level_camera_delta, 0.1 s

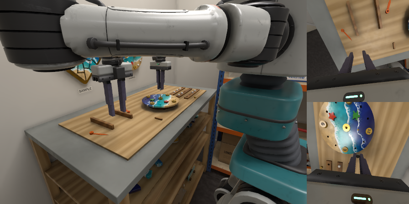R 41 248 946, 0 100 0, -84 0 55, 14. L -136 213 499, 0 100 0, 68 0 73, 37. Base. Camera 334, -1 35 94, 100 2 0

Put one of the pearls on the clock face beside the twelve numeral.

R464499471500500501486 L500500500 B500500500
